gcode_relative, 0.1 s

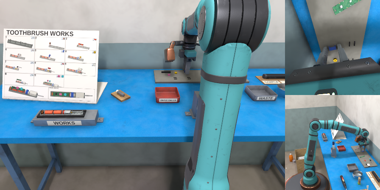R 705 -53 27, 0 0 -100, -99 -12 0, 32. Camera -250 168 460, 85 1 -53, 1 -100 0

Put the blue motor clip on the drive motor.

G91 G1 X-0.2 Y-0.3 Z0.6 A0.0 B0.0 C0.0 S0.0
